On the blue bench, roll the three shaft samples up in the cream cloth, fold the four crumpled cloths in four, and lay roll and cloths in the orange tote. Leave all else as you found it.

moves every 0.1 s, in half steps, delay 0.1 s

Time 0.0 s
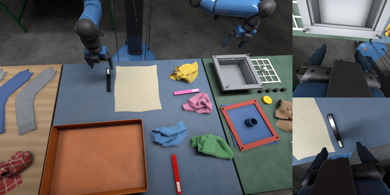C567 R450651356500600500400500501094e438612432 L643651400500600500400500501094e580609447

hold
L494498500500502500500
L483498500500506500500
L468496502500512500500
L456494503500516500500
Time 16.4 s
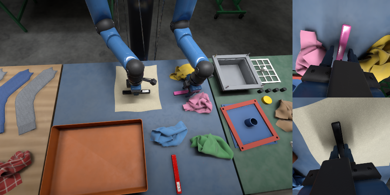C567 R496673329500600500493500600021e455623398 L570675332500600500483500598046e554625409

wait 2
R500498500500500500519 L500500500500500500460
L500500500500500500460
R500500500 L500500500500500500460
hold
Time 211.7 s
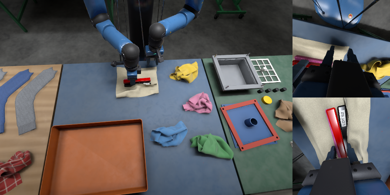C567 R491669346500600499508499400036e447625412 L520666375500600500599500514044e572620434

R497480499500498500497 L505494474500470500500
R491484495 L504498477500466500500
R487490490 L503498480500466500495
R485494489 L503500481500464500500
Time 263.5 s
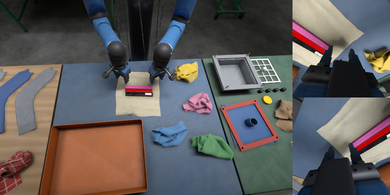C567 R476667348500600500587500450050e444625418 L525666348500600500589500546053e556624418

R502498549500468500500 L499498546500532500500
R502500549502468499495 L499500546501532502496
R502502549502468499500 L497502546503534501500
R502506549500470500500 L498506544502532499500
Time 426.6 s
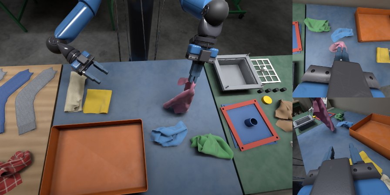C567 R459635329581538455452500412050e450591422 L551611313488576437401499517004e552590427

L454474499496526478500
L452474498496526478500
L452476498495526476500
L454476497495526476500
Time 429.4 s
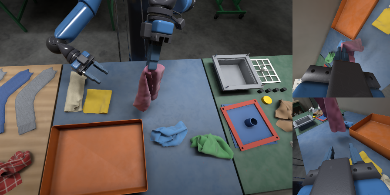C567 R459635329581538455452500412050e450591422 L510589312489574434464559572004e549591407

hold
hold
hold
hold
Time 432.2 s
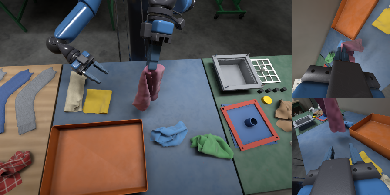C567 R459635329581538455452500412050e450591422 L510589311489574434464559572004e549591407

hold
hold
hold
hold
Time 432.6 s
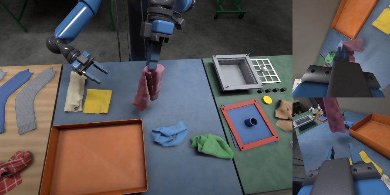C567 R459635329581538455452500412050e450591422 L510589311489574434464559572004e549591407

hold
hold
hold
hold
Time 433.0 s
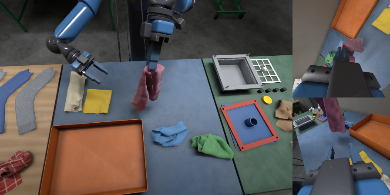C567 R459635329581538455452500412050e450591422 L510589311489574434464559572004e549591407

L498500501501498502500
L498498501501496504500
L500498500500492506500
L500496500501488508500
L500496500502486510500
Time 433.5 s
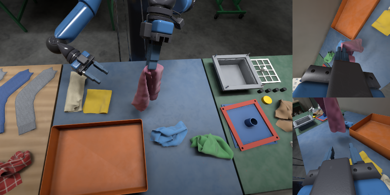C567 R459635329581538455452500412050e450591422 L509589312490574434460558571004e549591407

L500496500501482514500
L499496498503478518500
L499494498504476520500
L500494500504474520500
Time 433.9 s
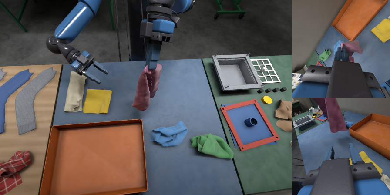C567 R459635329581538455452500412050e450591422 L509588311491574434444551566004e549591406

L500494500504474520500
L499494498504474520500
L499494498504474520500
L500496500504474520500
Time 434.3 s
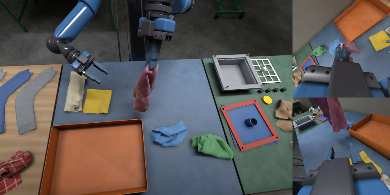C567 R459635329581538455452500412050e450591422 L509587311492575434423538552004e547590404

L500494500502474521500
L497494499502474521500
L497494499504474520500
L500496500504474520500
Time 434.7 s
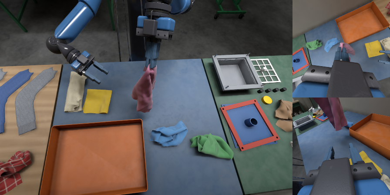C567 R459635329581538455452500412050e450591422 L509586311493575434411525538004e547590403

L500496500502474521500
L499494498502474521500
L497494499504474520500
L497494499504474520500
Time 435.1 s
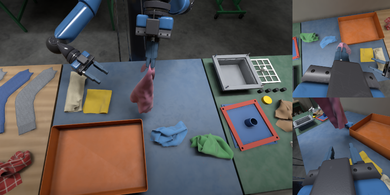C567 R459635329581538455452500412050e450591422 L509584311495576435402508517004e545590401

L500496500502474521500
L500496500502474521500
L500496500502474521500
L499494498502474521500
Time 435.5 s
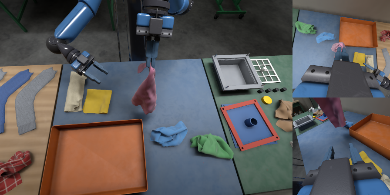C567 R459635329581538455452500412050e450591422 L508584310496576436400494500004e545590400

L499494498502474521500
L499496498501474519500
L500496500503474518500
L500496500504474520500
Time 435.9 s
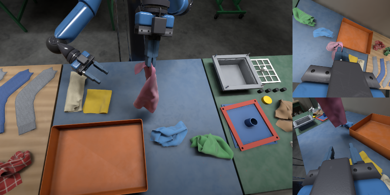C567 R459635329581538455452500412050e450591422 L508583310497577436405477477004e543589398

L499496498502474521500
L500496500502472521500
L498496501502472521500
L497496499501474519500
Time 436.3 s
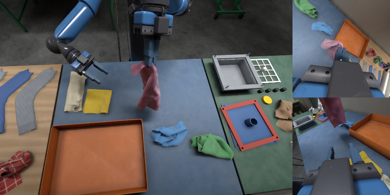C567 R459635329581538455452500412050e450591422 L508582310498578437415465460004e543589397

L499494498501474519500
L499494498502474521500
L500496500502474521500
L500498500502476516500
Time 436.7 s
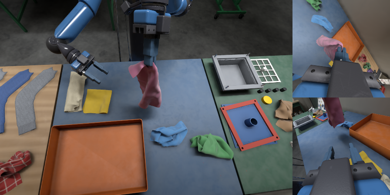C567 R459635329581538455452500412050e450591422 L508581310498578438433453442004e542589396

L498498501501480514500
L498498501501484513500
L500496500500488511500
L500496500500492506500
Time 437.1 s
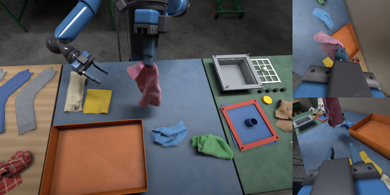C567 R459635329581538455452500412050e450591422 L508581310499579438447447434004e541588395

L500498500501494504500
L500500500501496502500
hold
hold
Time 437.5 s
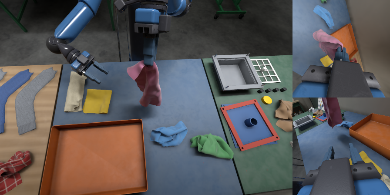C567 R459635329581538455452500412050e450591422 L508580310499579439452446431004e541588394

hold
hold
hold
hold
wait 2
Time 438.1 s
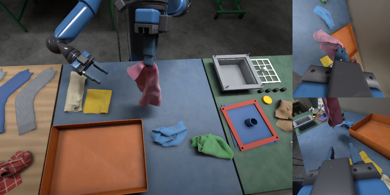C567 R459635329581538455452500412050e450591422 L508580310499579439452446431004e541588394

hold
hold
hold
R506500500
R512502497499502498500
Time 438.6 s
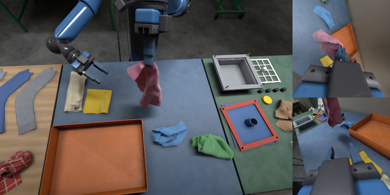C567 R459635329581538455452500412050e450591422 L508580310499579439452446431004e541588394

R520502496499502496500
R528502495496502495497
R538502493496504495500
R546502492497504493500
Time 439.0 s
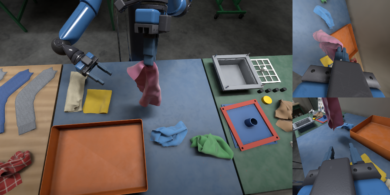C567 R465635328581534453450499413050e450590423 L508580310499579439452446431004e541588394

R556504490494504491500
R562506488494506490497
R564506487494506490500
R566504488494506491500
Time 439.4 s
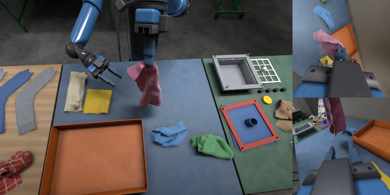C567 R477636325582527449447500415044e449590426 L508580310499579439452446431004e541588394

R566504488494506491500
R566506487494506490496
R563506479494504491500
R559508474496504495500
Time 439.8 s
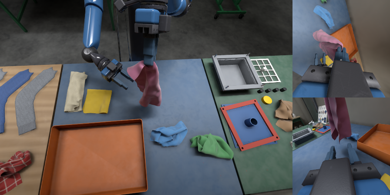C567 R492638322581519445444500417040e446590426 L508580310499579439452446431004e541588394

R552508473
R543508472500500500496
R533506476
R527504481
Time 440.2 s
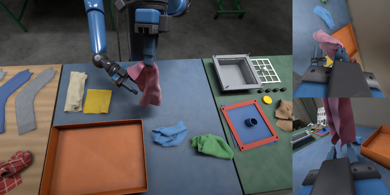C567 R503640316581517444443500418036e445591418 L508580309499579439452446431004e541588394

R519504488
R512502491
R506500498
R502498499
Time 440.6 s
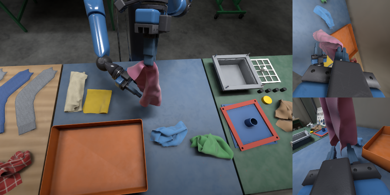C567 R506640314581518444443500418036e445591415 L508580310499579439452446431004e541588394

hold
hold
R500500500500500500486
hold
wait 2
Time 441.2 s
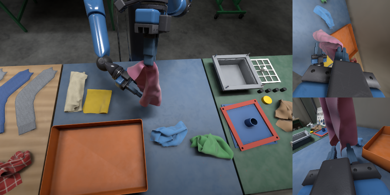C567 R506640314581518444443500418026e445591415 L508580310499579439452446431004e541588394

R500498500500500500488
hold
R500500500
hold
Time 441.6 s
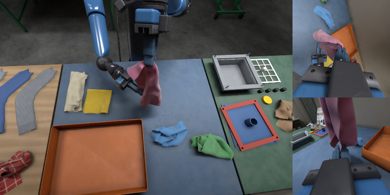C567 R506640314581518444443500418010e445591415 L508580310499579439452446431004e541588394

R500500500500500500490
hold
hold
hold
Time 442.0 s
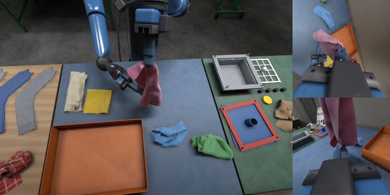C567 R506640314581518444443500418005e445591415 L508580310499579439452446431004e541588394

hold
hold
hold
hold
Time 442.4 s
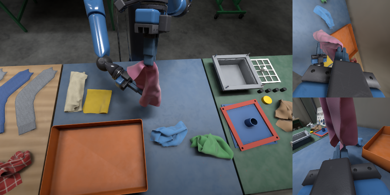C567 R506640314581518444443500418005e445591415 L508580310499579439452446431004e541588394

hold
hold
hold
hold
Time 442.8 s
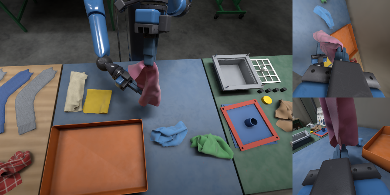C567 R506640314581518444443500418005e445591415 L508580310499579439452446431004e541588394

hold
hold
hold
hold
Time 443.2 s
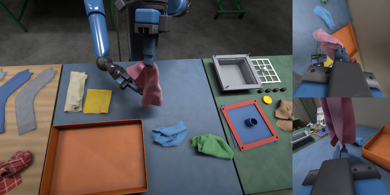C567 R506640314581518444443500418005e445591415 L508580310499579439452446431004e541588394

hold
hold
hold
hold
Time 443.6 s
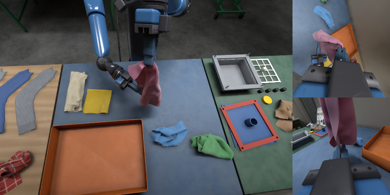C567 R506640314581518444443500418005e445591415 L508580310499579439452446431004e541588394

hold
hold
hold
hold
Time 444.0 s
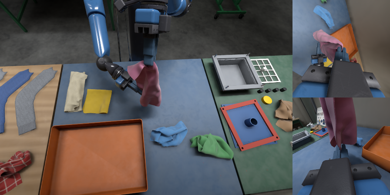C567 R506640314581518444443500418005e445591415 L508580310499579439452446431004e541588394

hold
hold
hold
hold
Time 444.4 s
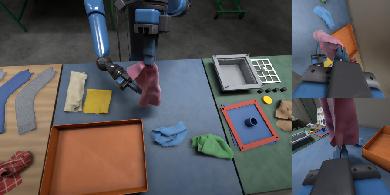C567 R506640314581518444443500418005e445591415 L508580310499579439452446431004e541588394

hold
hold
hold
hold
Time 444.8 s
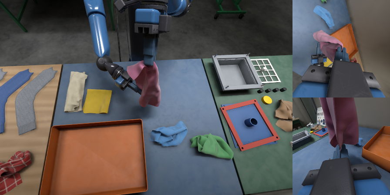C567 R506640314581518444443500418005e445591415 L508580310499579439452446431004e541588394

hold
hold
hold
hold
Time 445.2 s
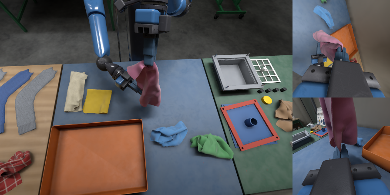C567 R506640314581518444443500418005e445591415 L508580310499579439452446431004e541588394

hold
hold
hold
hold
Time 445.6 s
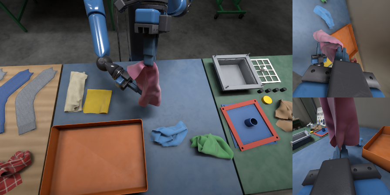C567 R506640314581518444443500418005e445591415 L508580310499579439452446431004e541588394

hold
hold
hold
R494494500499500503500 L502500499
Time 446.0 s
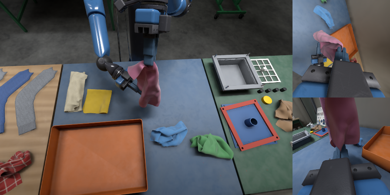C567 R506640314581518444443500418005e445591415 L508580310499579439452446431004e541588394

R487490501499500509500 L504500500
R482486503497500514500 L507500501
R475480503497500519500 L511500500
R468474502496498523500 L513502501
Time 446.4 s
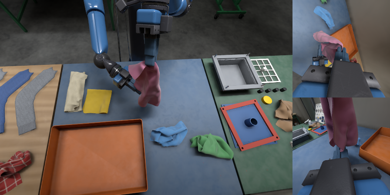C567 R503638314579523444443494418005e445591418 L509581309499579439452446431004e541588395

R464472501496498527500 L515502500
R462470502497500529500 L515502500
R460468503497500529500 L515502500
R464466501495498530500 L515504500499502498500
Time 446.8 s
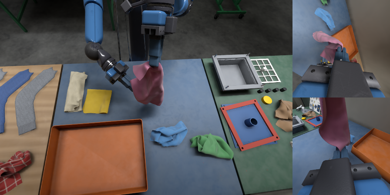C567 R495632314573538443446481418005e444590424 L512581309499579439452446431004e543589396

R468466500495498530500 L517504500499504496500
R473462498497500529500 L517504500500506496500
R478460498497500529500 L515504500500508494500
R480458497497500529500 L515506500499510492500
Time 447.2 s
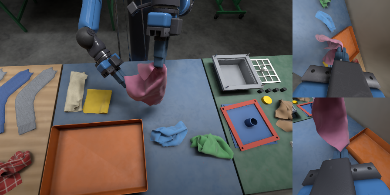C567 R488623314563552442453466418005e444590428 L516582309499579438448447433004e545589397

R480456497497498529500 L517506500501510491500
R480456497495498530500 L517504500501510491500
R480456497495500530500 L515504500499510492500
R481456497497500529500 L515504500499510492500
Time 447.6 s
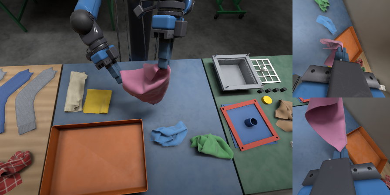C567 R483614314551563441463454419005e444590427 L519583309499579438439451438004e546590399

R481454497497498529500 L516506502501510491500
R488454496497498529500 L513506501501512491500
R493454494497500529500 L513506499501512491500
R495452493497500529500 L513508499501512491500
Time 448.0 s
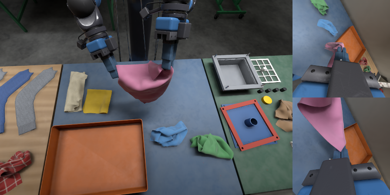C567 R480604313536571439475445420005e444591423 L522585309499579439431455443004e548590401

R496452495497500529500 L511508500498514490500
R496450495497500529500 L511508500498514490500
R496450495496498527500 L511508500500512489500
R496458495497498525500 L509506501501510491500
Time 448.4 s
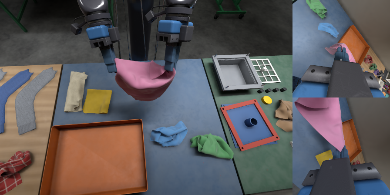C567 R479592312518576437490438422005e446591412 L525587309499579438422461452004e549590403

R497466497497500520500 L507504501500508494500
R497474497498500516500 L506504500500506496500
R497480499498500512500 L504502500500506496500
hold
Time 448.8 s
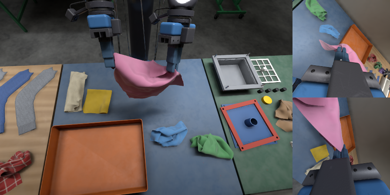C567 R478586311509576436497436423005e448591407 L526588309499579439418464455004e550590404

R500496500
hold
R500500500 L500500500
hold
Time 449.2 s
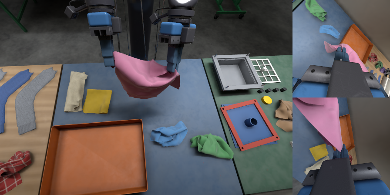C567 R478585311508576436498436423005e449591406 L526588309499579438417465456004e550591404

hold
hold
hold
L500500500500500500512
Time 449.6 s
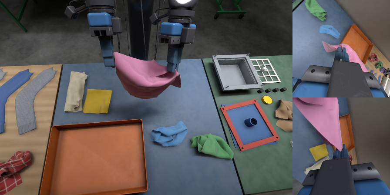C567 R478586311508576436498436423005e449591406 L526588309499579438417465456004e550591404

hold
hold
hold
hold
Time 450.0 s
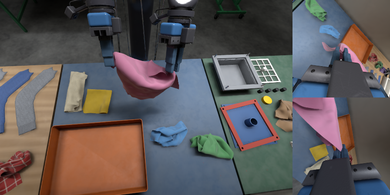C567 R478586311508576436498436423005e449591406 L526588309499579438417465456016e550591404

hold
L501500502500500500520
hold
hold
